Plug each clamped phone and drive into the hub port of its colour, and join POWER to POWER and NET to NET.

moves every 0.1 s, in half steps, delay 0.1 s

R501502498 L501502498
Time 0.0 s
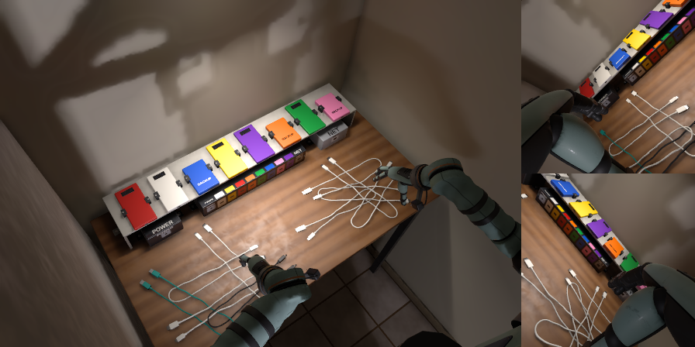C557 R595749396500600500437500578080t513490603i518589604m503590605e666733340 L506746333500600500563500422080t513510603i518411604m503411605e477694254

B503498499
B511494498
B522488496
B532482494
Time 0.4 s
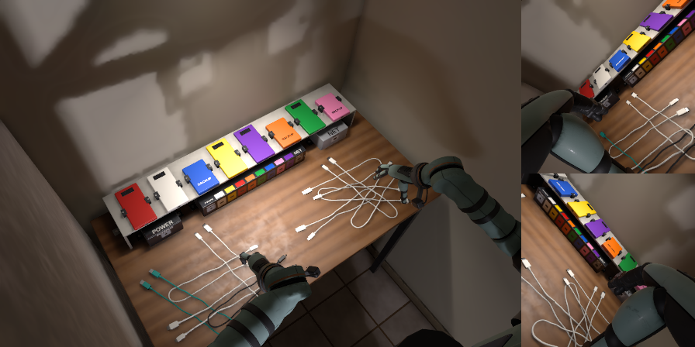C557 R595748399500600500437500578080t513490603i518589604m503590605e666733342 L506745336500600501563500422080t513510603i518411604m503411605e477694257

B541478492
B548474490
B552471489
B554470489
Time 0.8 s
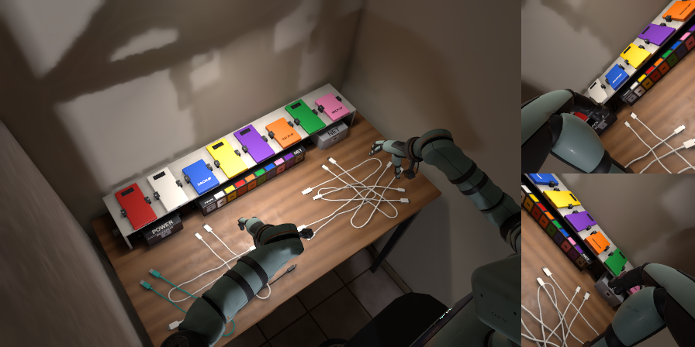C557 R595749421500600500439500580080t513490603i518589604m503590605e664733359 L504746361500600500561500421080t513510603i518411604m503411605e473694279

B554470489
B552471490
B548474491
B541477492
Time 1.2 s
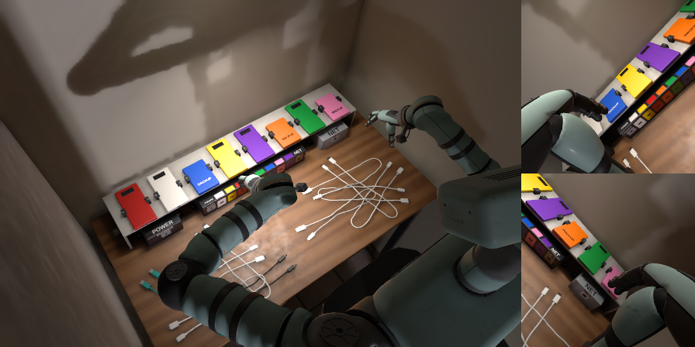C557 R596749449500600499442501582080t513490603i518589604m503590605e663733384 L503746391500600500558500419080t513510603i518411604m503411605e470694310

B533482493
B523488495
B512494497
hold
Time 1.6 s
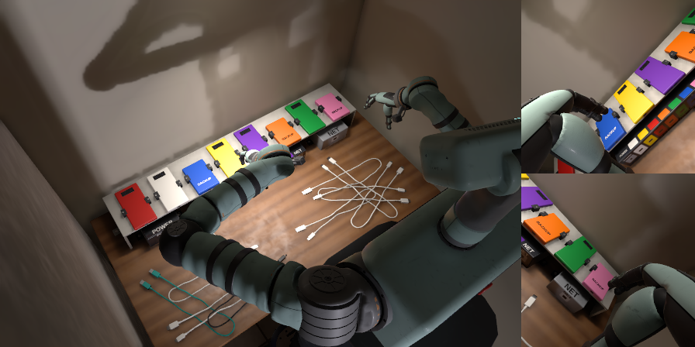C557 R597750464500600499444501583080t513490603i518589604m503590605e663733399 L503746408500600499557499418080t513510603i518411604m503411605e468694330

hold
hold
hold
hold
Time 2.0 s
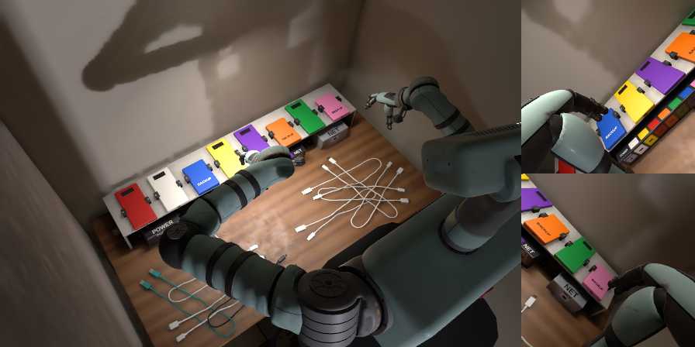C557 R597749462500600500444500583080t513490603i518589604m503590605e663733400 L503746406500600500557500417080t513510603i518411604m503411605e467694331

hold
hold
hold
hold
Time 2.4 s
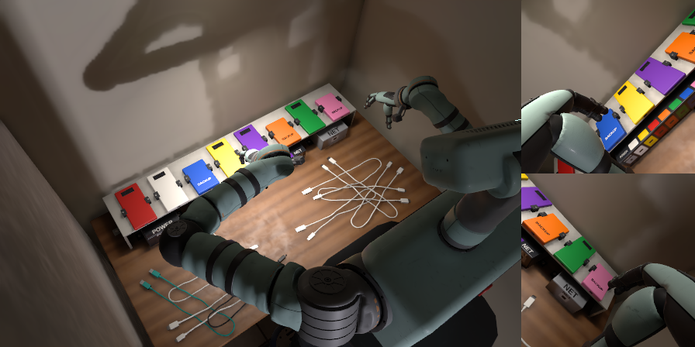C557 R597749463500600500444500583080t513490603i518589604m503590605e663733400 L503746407500600500557500417080t513510603i518411604m503411605e467694331

R500508498e511498507 L500510498e500516498
R500522500e520500511 L500524500e503540495
R500538500e523510514 L500536500e503558495
R500548498e523518514 L500546498e503566495
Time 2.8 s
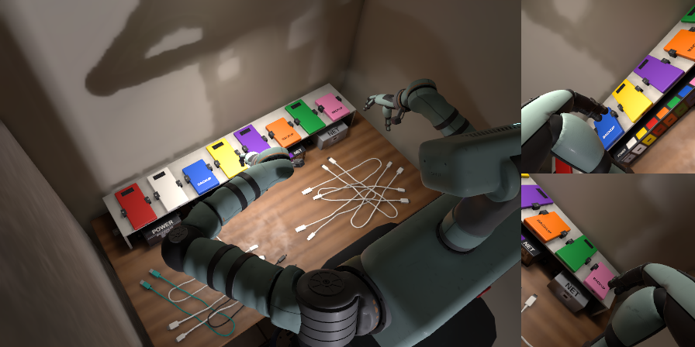C557 R597753463500600500444500583080t513490603i518589604m503590605e665733401 L503750407500600500556500417080t513510603i518411604m503411605e468698330

R500556498e520524511 L500556498e505574495
R500546498e516524510 L500548498e503564497
R500538498e514522512 L500540498e500554498
R500538498e512524511 L500538498500500500500e500552500
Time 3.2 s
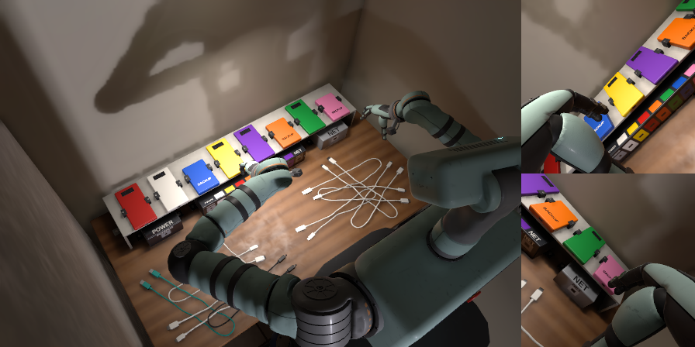C557 R597764463500600500444500583080t513490603i518589604m503590605e669737403 L503761407500600500556500417080t513510603i518411604m503411605e469714329

R500542498e510524511 L500542498e500554500
R500540498e510524511 L500542498e500554500
R500538498e511522513 L500538498e500554500
R500540498e511520513 L500542498e500558500
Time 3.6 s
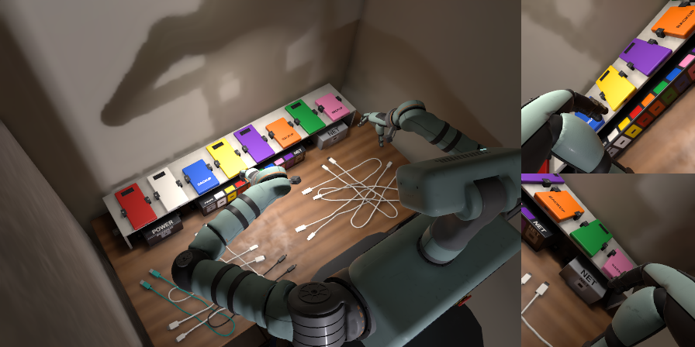C557 R597773463500600500444500583080t513490603i518589604m503590605e672743406 L503770407500600500556499417080t513510603i518411604m503411605e469726329

R500540498e513516516 L500542498e502560500
R500532498e514510518 L500532498e501558502
R500518498e514500518 L499518498e501548502
Re509490513 Le502528500
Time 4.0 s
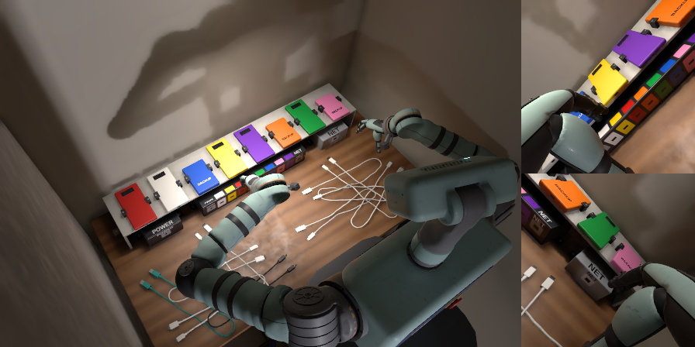C557 R597781463500600500444500583080t513490603i518589604m503590605e675747409 L503778407500600500556499417080t513510603i518411604m503411605e469739329

hold
R502506499
hold
hold
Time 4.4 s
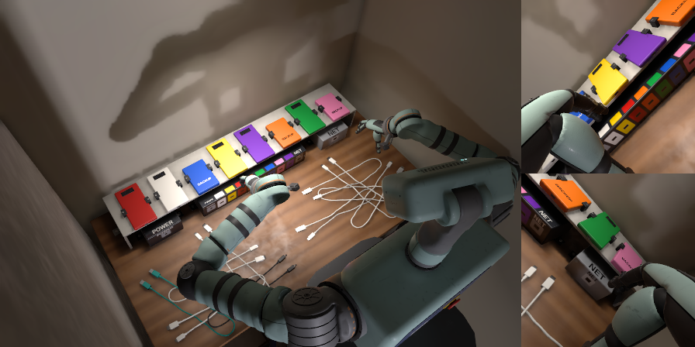C557 R597781463500600500444500583080t513490603i518589604m503590605e675747410 L503778407500600500557500418080t513510603i518411604m503411605e469742329

hold
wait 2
R494500500499490496500
R483496504494474490500e480500524
R470490505491456487500e463504534
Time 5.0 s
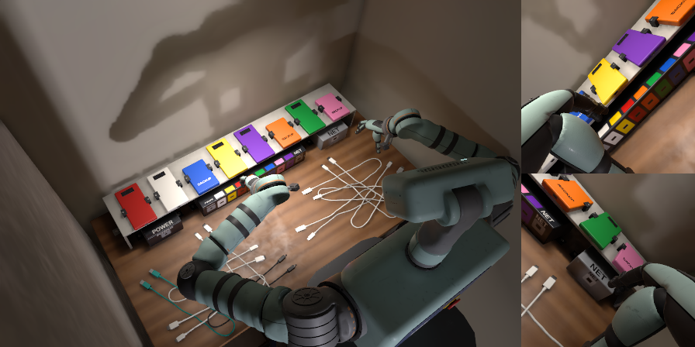C557 R596781463501600499441501581080t513490603i518589604m503590605e675746411 L503778407500600500556500417080t513510603i518411604m503411605e470742329

R455480505491438487500e450498543
R443464504494422490500e440488551
R435448502497410497500e432480555
R432436499500406506500
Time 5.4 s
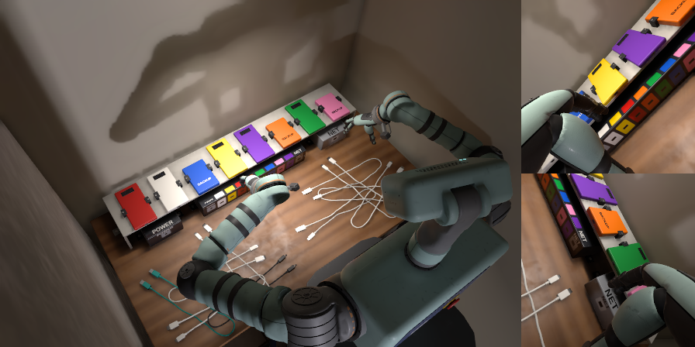C557 R587776464512599497412512546080t513490603i518589604m503590605e664745420 L503778407500600500556500417080t513510603i518411604m503411605e469743329

R435430496505410514500
R444434492508422517500
R459448492508442517500e461476525
R477470494505466512500e480484514
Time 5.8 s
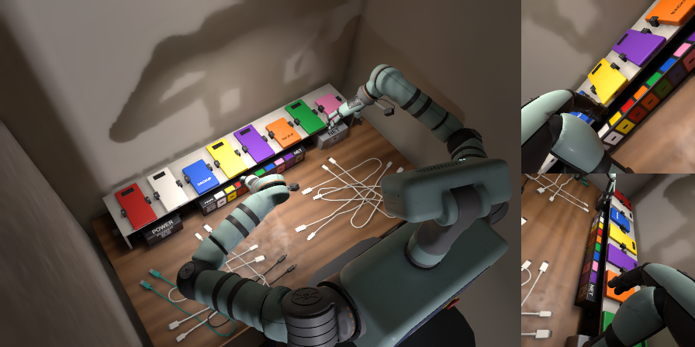C557 R573761464504600506402505481080t513490603i518589604m503590605e650740430 L503778407500600500556499417080t513510603i518411604m503411605e469743329

R492490498
R499500498500498502500
hold
hold
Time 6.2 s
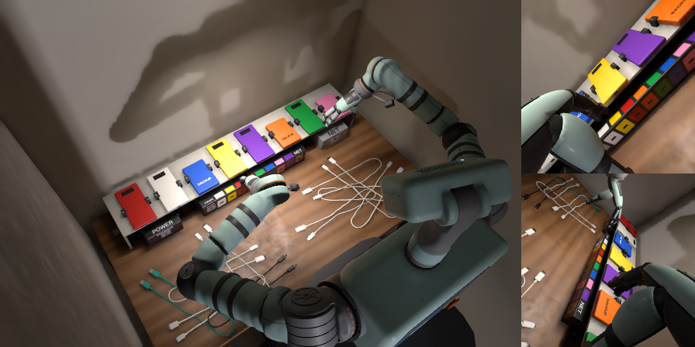C557 R569756464497600508406500466080t513490603i518589604m503590605e647737432 L503778407500600500556499417080t513510603i518411604m503411605e469743329

hold
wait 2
R503504497
hold
hold
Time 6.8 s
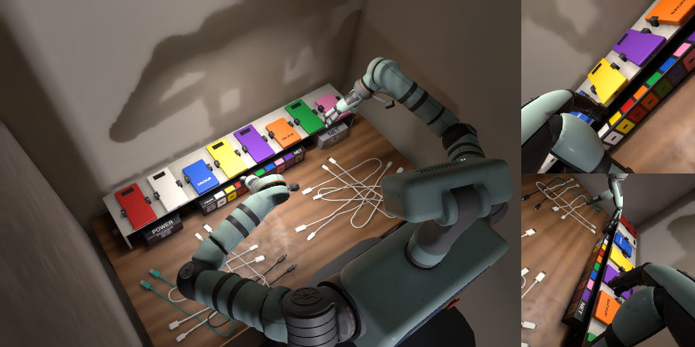C557 R570757464497600508406500466080t513490603i518589604m503590605e647738432 L503778407500600500556499417080t513510603i518411604m503411605e469743329

hold
L499502498
L493502494496504501500
L484504490489510501500
L471504484482518499500e491496485
L460504480475526500500e491500479
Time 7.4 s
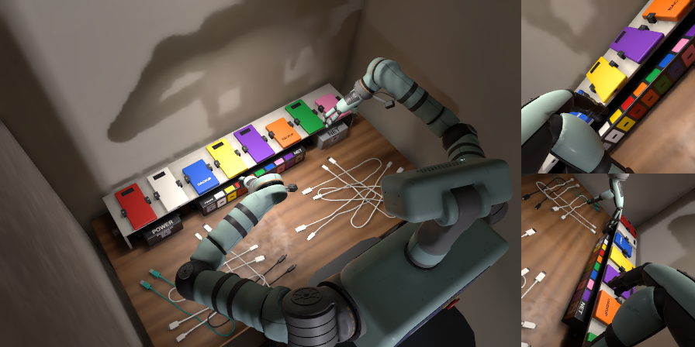C557 R570757464497600508406500466080t513490603i518589604m503590605e648738432 L501778406500600496553496416080t513510603i518411604m503411605e468741329

L451500473474534498500e488498474
L444496467474542496500e484494467
L440490466477550492500e482492465
L437484465483556487500e483492461
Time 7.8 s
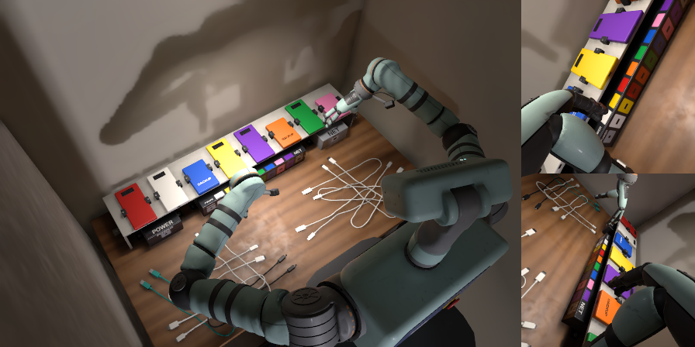C557 R570757464497600508406500466080t513490603i518589604m503590605e648738432 L490778400498597477530478407080t513510603i518411604m503411605e465741322

L435476465491560485500e484490459
L436468467501560486500e484488459
L437462470511560488500
R500500498 L441458473519558490500
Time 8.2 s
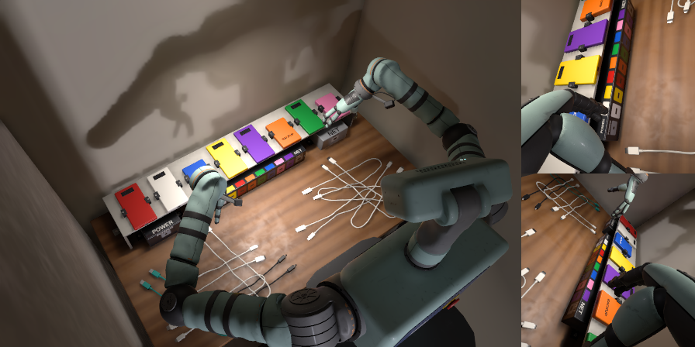C557 R569757464497600508406500466080t513490603i518589604m503590605e648738432 L476772393496596472485471405080t513510603i518411604m503411605e462739313

L446456476524552494500
L453458482526544496500e491486469
L461462484525534498500e492484473
L470468488523526500500e495490480
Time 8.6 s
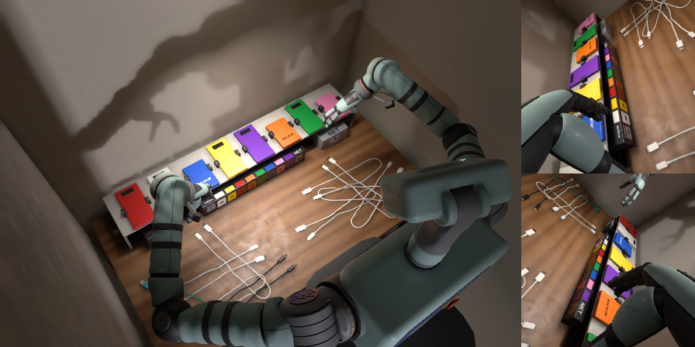C557 R569757464497600508406500466080t513490603i518589604m503590605e647738432 L463762388494599491447489416080t513510603i518411604m503411605e459736305

L479478493516518502500e497494487
L489490495510510502500
hold
hold
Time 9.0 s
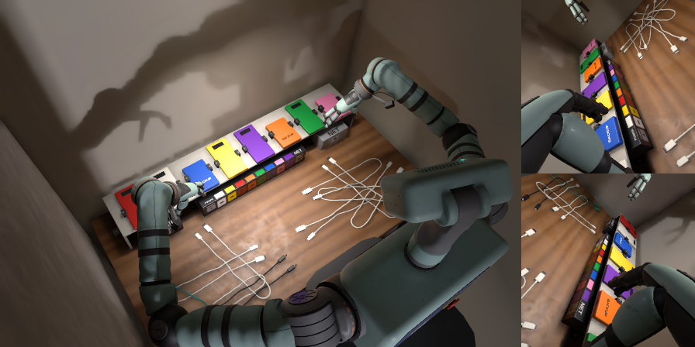C557 R569757464497600508406500466080t513490603i518589604m503590605e647738432 L458757387493600506435500424080t513510603i518411604m503411605e459735302

hold
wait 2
L503502497
hold
hold
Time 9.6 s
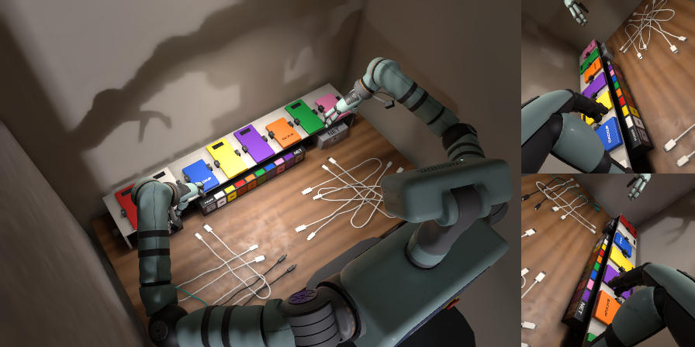C557 R569757464497600508406500466080t513490603i518589604m503590605e647738432 L458757387493600506435500424080t513510603i518411604m503411605e459735301

hold
Lm500502500
Li498500500m500517498
Li496500500m500540486
Li496500500m501548466
Li497500500m502535461
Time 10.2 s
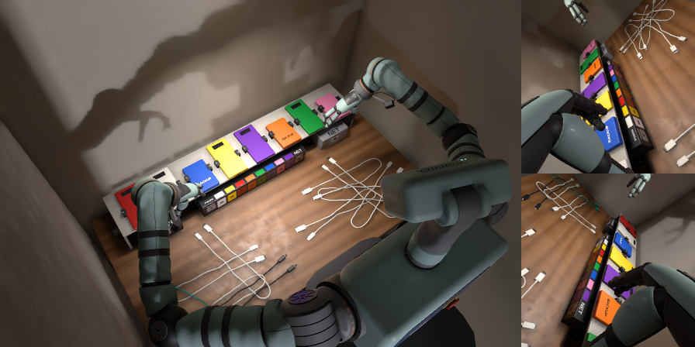C557 R569757464497600508406500466080t513490603i518589604m503590605e647738432 L458757387493600506435500424072t513510603i515411604m503439599e459735301

Lm502515471
Lm501503487
hold
Lm500500498
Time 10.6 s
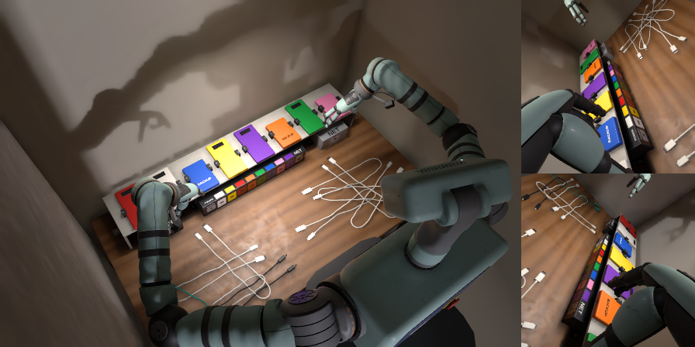C557 R569757464497600508406500466080t513490603i518589604m503590605e647738432 L458757387493600506435500424060t513510603i513411604m505463563e459735301

Rm500498500 Lm500500499
Ri498500500m500483498
Ri496500500m500460486
Ri496500500m501452466
Ri497500500m502465461
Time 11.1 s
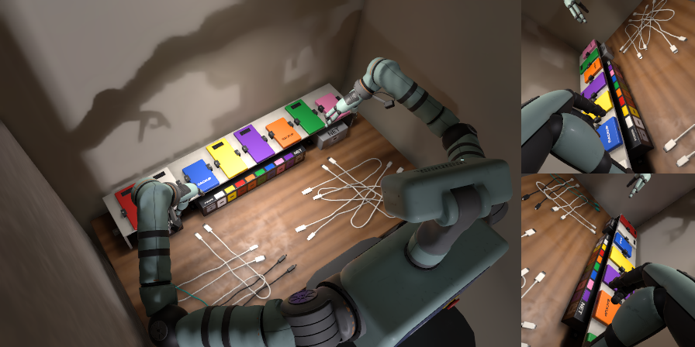C557 R569757464497600508406500466073t513490603i515589604m503561599e647738432 L458757387493600506435500424061t513511603i513411604m505463562e459735301

Rm502485471
Rm501497487
hold
Rm500500498
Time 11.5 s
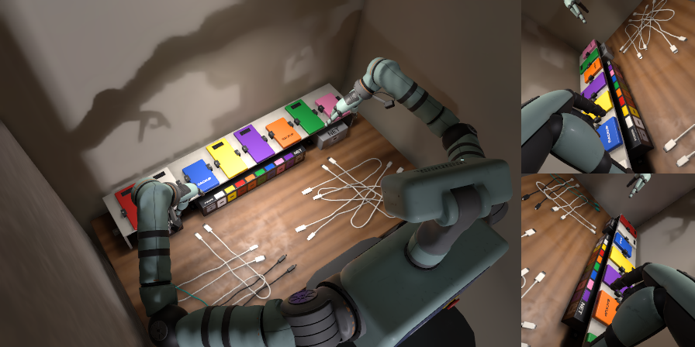C557 R569757464497600508406500466061t513490603i513589604m505537563e647738432 L458757387493600506435500424061t513511603i513411604m505463562e459735301

Rm500500499 E512497
E537492
E564486
E575483
E564485
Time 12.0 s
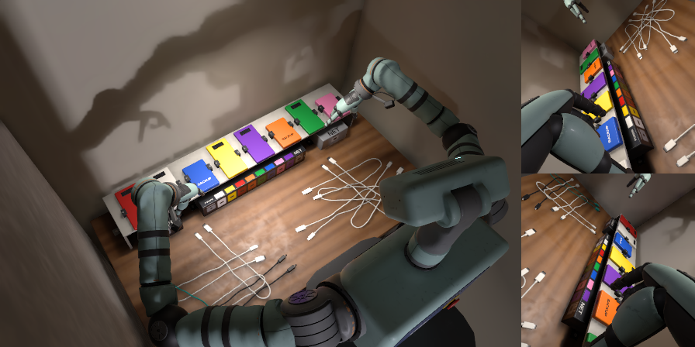C557 R569757464497600508406500466061t513489603i513589604m505537562e647738432 L458757387493600506435500424061t513511603i513411604m505463562e459735301

hold
hold
hold
hold
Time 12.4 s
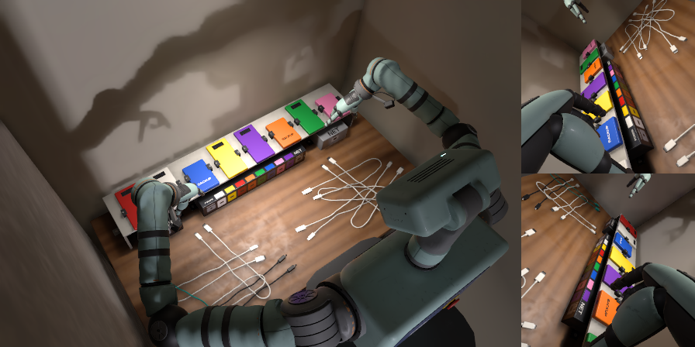C557 R569757464497600508406500466061t513489603i513589604m505537562e647738432 L458757387493600506435500424061t513511603i513411604m505463562e459735301

hold
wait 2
L514512490503502502500t500495501i500504501
L525530485505504506500t500491500i499509499
L521564502507508507500t500489496i500512495
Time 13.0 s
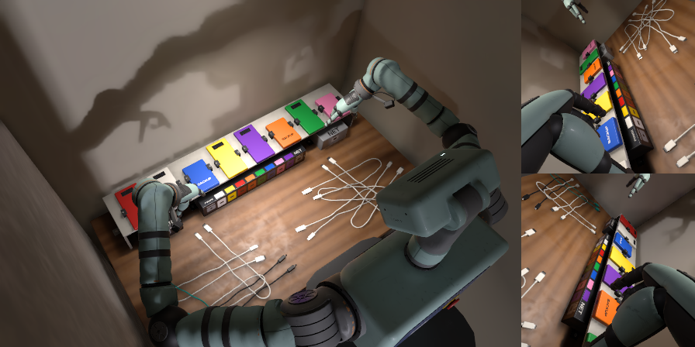C557 R569757464497600508406500466061t513489603i513589604m505537562e647738432 L460758387493599507435500424059t513510604i513412604m505463562e459736300

L513598523509508508500t500487489i500514487
L508614537509508511500t500488487i500511488
L505616542511508512500t500489490i500510492
L505610539512508511500t501489495i501510497
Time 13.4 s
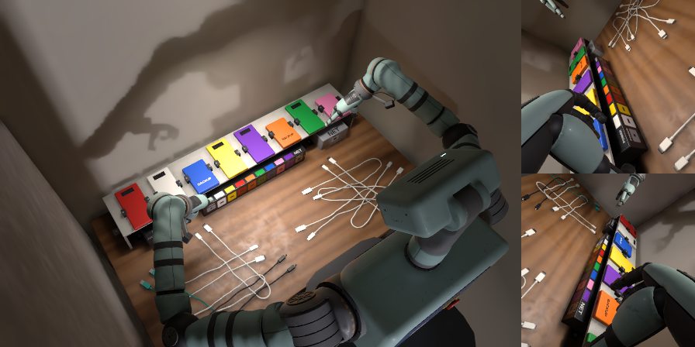C557 R569757464497600508406500466061t513489603i513589604m505537562e647738432 L462777391486598513430500428034t513494596i513430594m505463562e465748301

L506598531510508510500t501490498i501510499
L504570519509506508500t501495499i501505500
L502544508505504506500t500498500i501504500
L502520501502502504500
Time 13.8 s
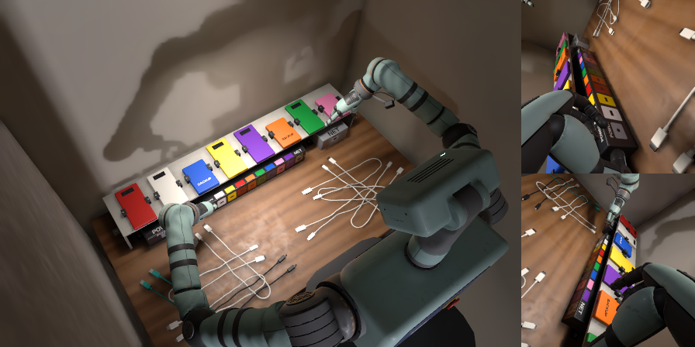C557 R569757464497600508406500466061t513489603i513589604m505537562e647738432 L463797398481596522426501432018t514483591i514441591m505463562e474759306

L501506498t500499500i500502500
Lt500497500
hold
L503506499t500494498i501507498m500500499
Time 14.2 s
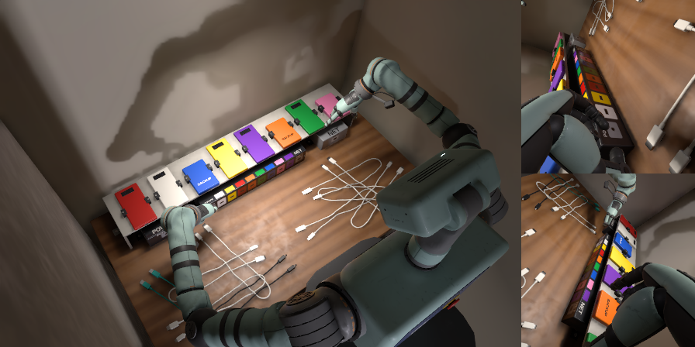C557 R569757464497600508406500466061t513489603i513589604m505537562e647738432 L463800399480595523426500433015t514481591i514443591m505463562e475760306

L508534498500496500500t500499500i500501500m499500500e519520501
L514562497500492500500t501492497i501508497m500500498
L517570497500490500500t500501501i499497501m500500501
L514564497500492500500m500500501
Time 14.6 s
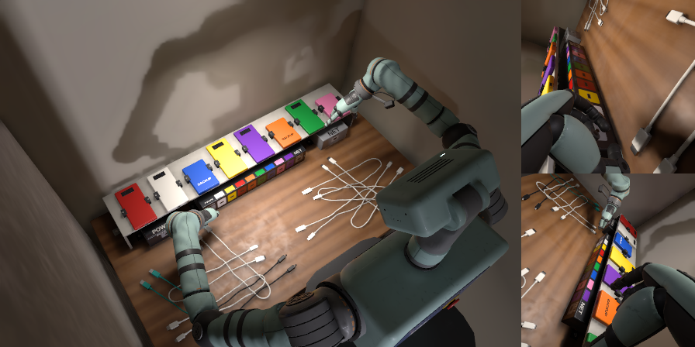C557 R569757464497600508406500466061t513489603i513589604m505537562e647738432 L465809399479595522428500430007t514475589i515448590m505463561e478763307

L509548497
L506532499502498501500
L503520499i500499500
L501512498
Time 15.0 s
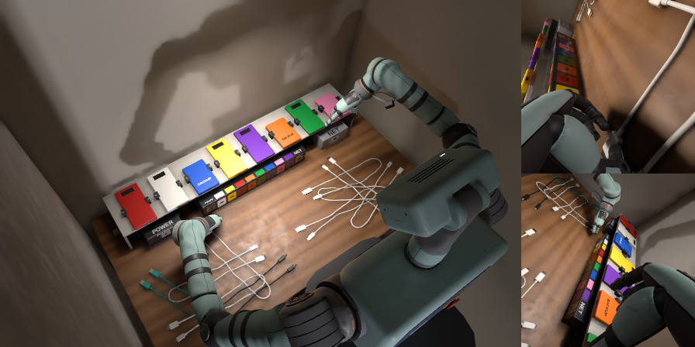C557 R569757464497600508406500466061t513489603i513589604m505537562e647738432 L467818399479595521431501428012t514478591i514443592m505463563e483767307

hold
hold
hold
Lt501497500i500502501
Lt501495500i500504501
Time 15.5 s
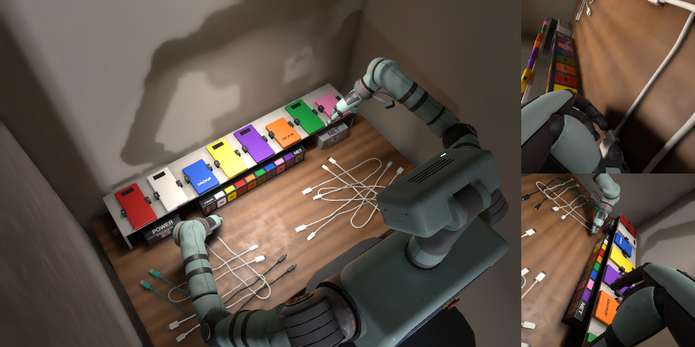C557 R569757464497600508406500466061t513489603i513589604m505537562e647738432 L467818399478595522431501428012t514478590i514443591m505463563e483767307

hold
Li501505500
Li500505500
Lt500499500i501505500
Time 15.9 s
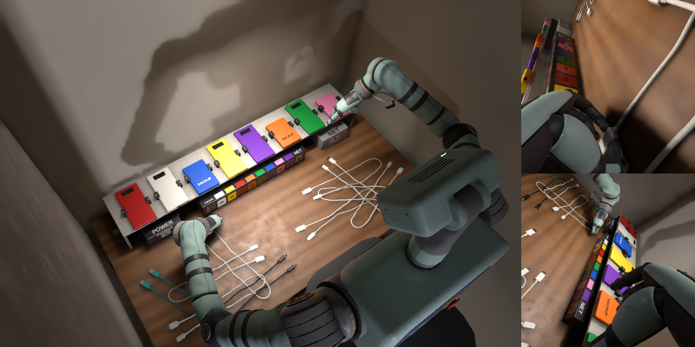C557 R570757464497600508406500466061t513489603i513589604m505537562e647738432 L467818399479595522431501428006t515474591i515446591m505463563e483767307

Lt500501499i500502499m500500499
Lt500495497i501506497m500500498
Lt501490495i502510495m500500497
Lt501489495i502510495
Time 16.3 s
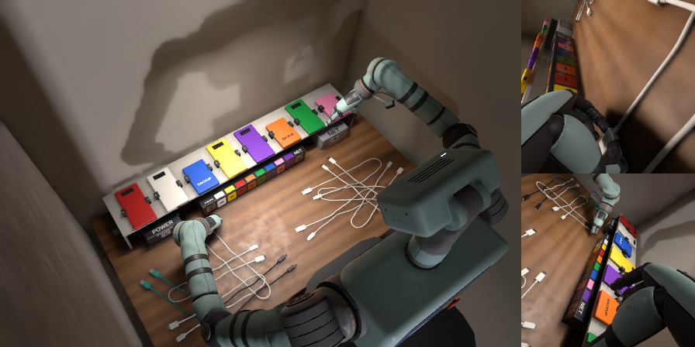C557 R570757464497600508406500466061t513489603i513589604m505537562e647738432 L467819399479595522431501428005t514474590i515448591m505464562e483768307

Lt502488495i502511495m500500497
L499500497i502512495
L499492497m500500497
L499480497t501490495i502510495
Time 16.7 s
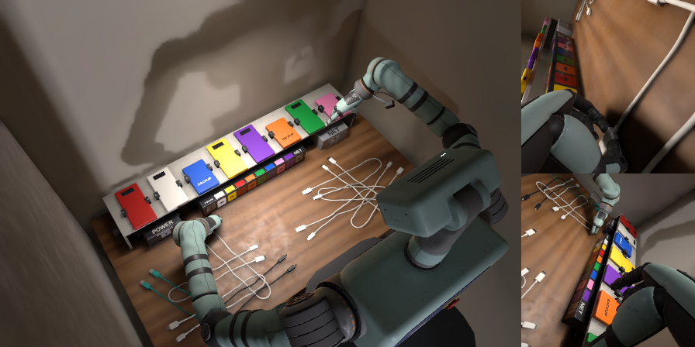C557 R569757464497600508406500466061t513489603i513589604m505537562e647738432 L467818399478595521431501428004t515473590i515448591m505463558e483767307

L499472497t500494497i501506497m500500497
L501480498t500495498i501505498
Lm500500498
Lm500499498
